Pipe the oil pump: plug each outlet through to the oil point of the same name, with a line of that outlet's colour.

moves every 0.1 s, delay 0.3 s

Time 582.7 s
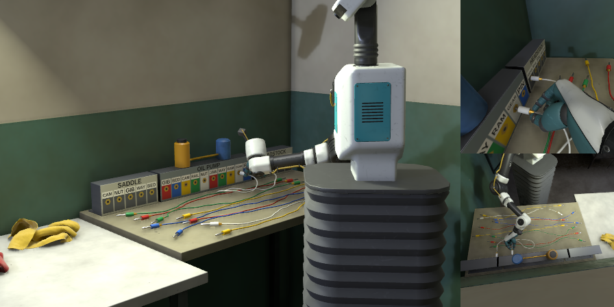C512 R515648857453572551574500568000t514538624i517555625m506544573r490540565l479539559e593610788

R493499504m500500497l500500498
R492500505t502504499i501496499m500500497r500501497l500501498
R492499506t502503499r499501499
R491499507t503504500m500500499l500501500
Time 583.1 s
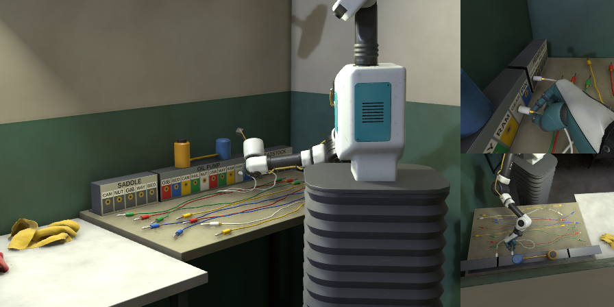C512 R513648859453572551574500567000t514538624i516555625m507544569r490540561l479539555e590611787

R490500508t503503500m500500501l500500501
Rt504503500i501497499r500500501
Rt504502500m500500502r500500502l500499502
Ri500498499m500500502
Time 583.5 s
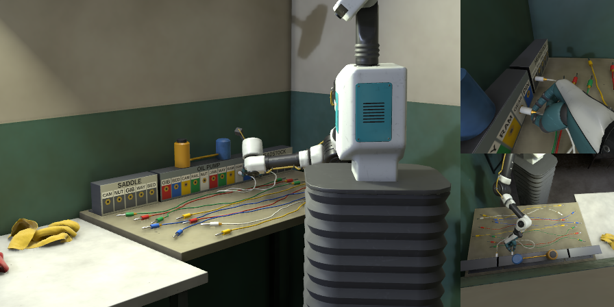C512 R512648860454572551574500567000t511538624i516556626m507544567r490541560l479541554e588612786

Rm500500502r500500502l500499502
R492499505t504502500m500500502r500500502
R497499501l501500501
R502498498t504504499i501496499
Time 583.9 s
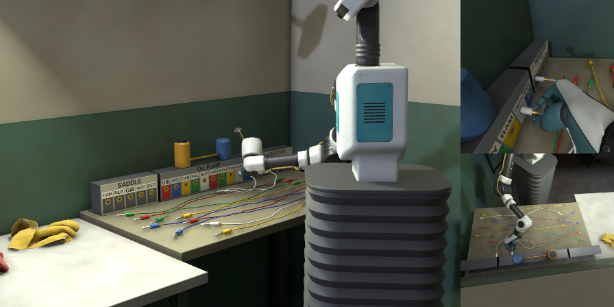C512 R512648860454572551574500567000t511538624i516556625m507544569r490541562l478540556e588612786

R503498498r500500499
R502498497t503504499m500500499l500500499
R500498498t502501500i499500500m499500500r500500499l500500501
Rt502495500i499506500m500500502r500500502l500500502
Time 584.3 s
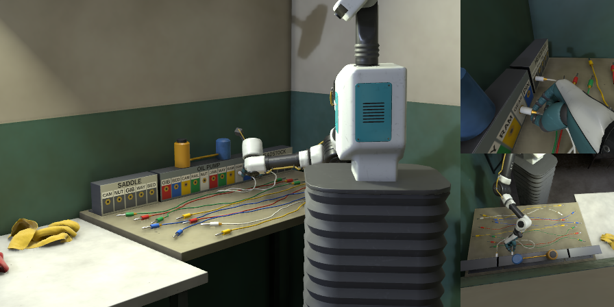C512 R513648860453572551574500568000t513537624i516556625m507544571r490541563l479539557e590611787

Rt502492500i499510500m500499503l500500502
Rt502491500i499510500m500500502l500500502
Rt500494500i499506500m500500502r500500502
hold
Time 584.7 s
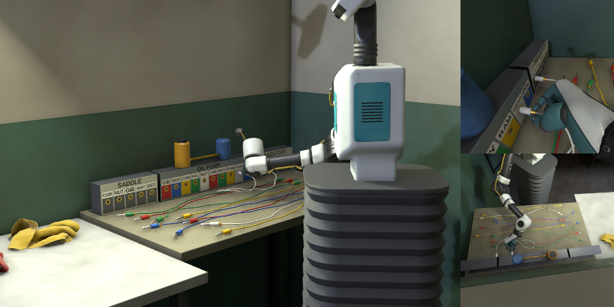C512 R513648859453572551574500568000t513536624i516557625m506544571r490540563l479539557e591611787

R500496498
R503489495500499500500
R505480489500496500500
R504472481500491500500
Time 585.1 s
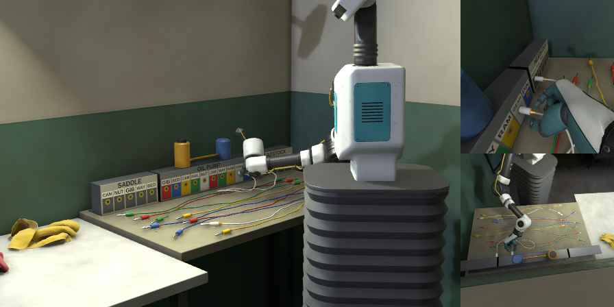C512 R513648859453572551574500568012t515528624i515566625m506544574r490540566l478539559e591611787

R500469473500487500500
R492474468499484500500
R484482467499482500500
R477490467499482500500
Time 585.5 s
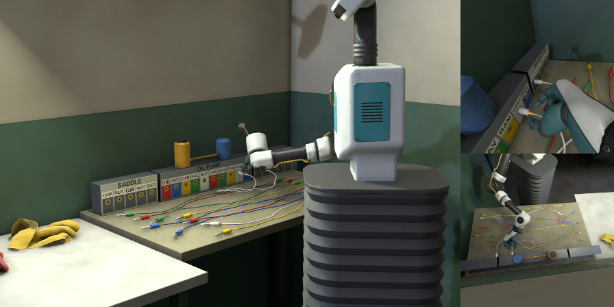C512 R514639854448571547567500574012t515528624i515566625m506544574r490540566l478539559e601597797

R473495467499482500500
R470498468499481500500
R468500468499481500500
R467502467500482501500
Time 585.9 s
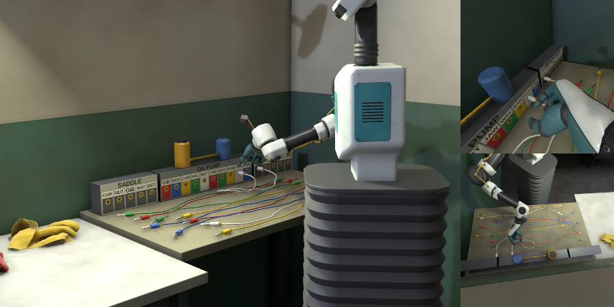C512 R508633841439572534549500587012t515528624i515566625m506544574r490540566l478539559e603585803

R465503466500482501500
R464503464500482500500
R465503464500482500500
R470502467500485501500
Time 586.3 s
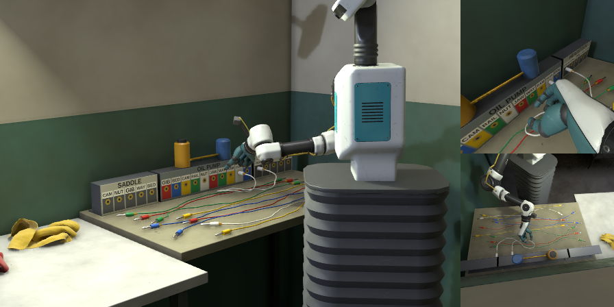C512 R493634825432572513521502598012t515528624i515566625m506544574r490540566l478539559e599608789

R477500474500490501500
R487499484500495500500
R496499493500498500500
hold
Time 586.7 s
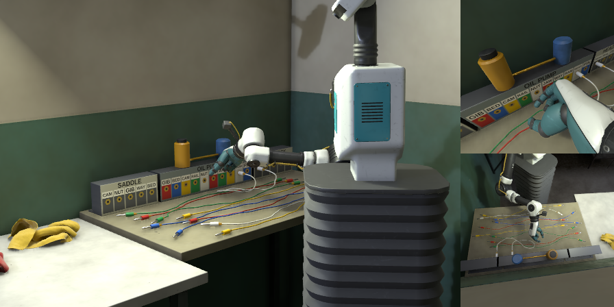C512 R480635812431572498500502600012t515528624i515566625m506544574r490540566l478539559e592619778

hold
hold
R500498499
B502502502
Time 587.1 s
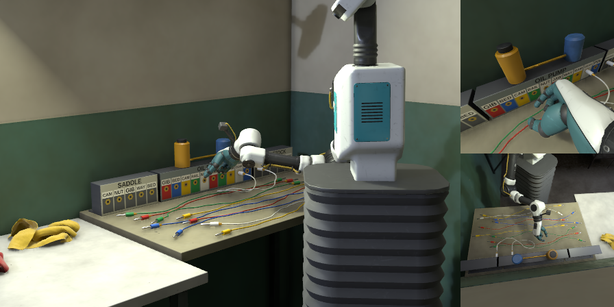C512 R477636808431572495495502600012t515528624i515566625m506544574r490540566l478539559e589622774

B509508510
B520517521
B530526532
R494500495500500499500 B537533540
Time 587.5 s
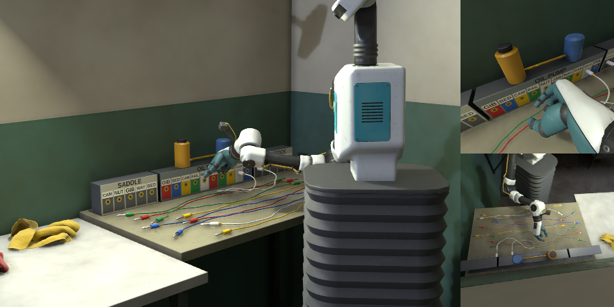C512 R476636808431572495495502600012t515528624i515566625m506544574r490540566l478539559e588621774

B540536544
R500498499 B539534543
B534530537
B526523529
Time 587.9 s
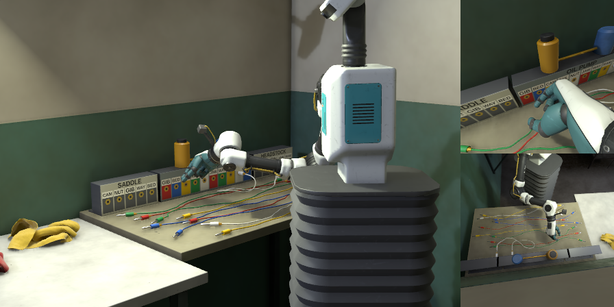C512 R453636787431572488486503599012t515528624i515566625m506544574r490540566l478539559e567622763

B515513517
hold
hold
hold
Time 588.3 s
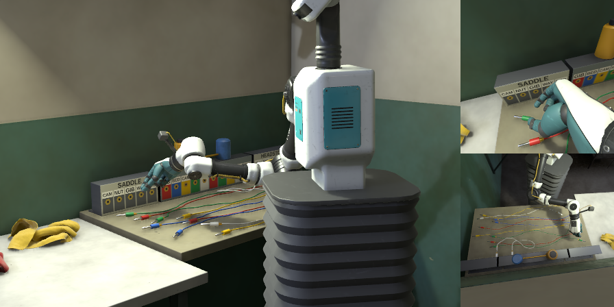C512 R424636756434572480474502596012t515528624i515566625m506544574r490540566l478539559e541621749

hold
hold
hold
hold
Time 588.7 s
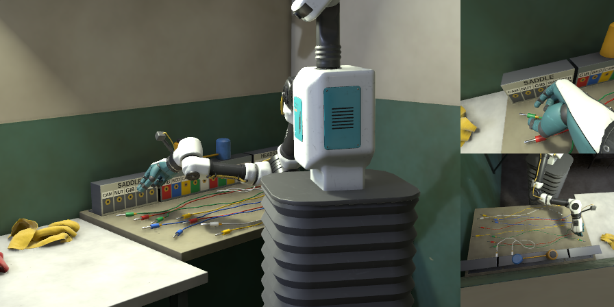C512 R425636757433572480473503596012t515528624i515566625m506544574r490540566l478539559e541621748

hold
hold
hold
R494505503500498500500
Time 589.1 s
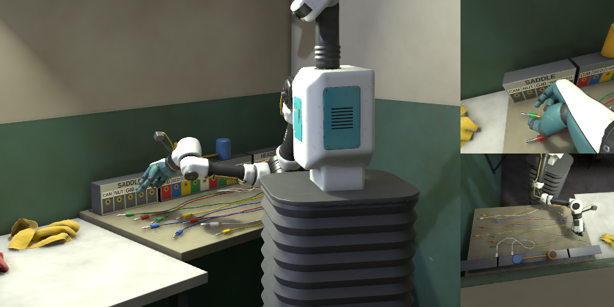C512 R424635756434572480473503596012t515528624i515566625m506544574r490540566l478539559e540621748

R487514507500496500500
R483529510500495500500
R483540509500496500500
R489538505
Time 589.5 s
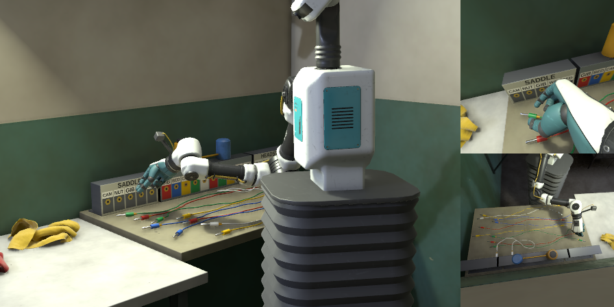C512 R423636757434572479472503596012t515528624i515566625m506544574r490540566l478539559e540621748

R495530502501499501500
R500520500
R501512499500500500500t500506500i500496500
R500505499
